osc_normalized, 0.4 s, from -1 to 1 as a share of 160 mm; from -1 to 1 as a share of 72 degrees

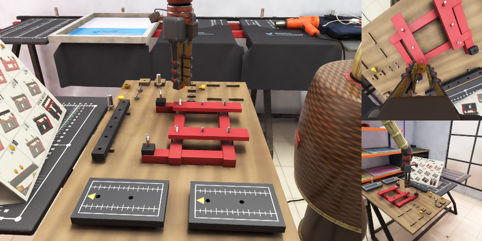R 538 -38 145, 0 0 -100, 31 95 0, 25. Camera 370 729 461, 18 -85 -50, -98 -21 -1

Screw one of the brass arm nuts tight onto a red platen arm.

[0.008, 0.003, -0.077, 0.000, 0.000, 0.000, 0.75]
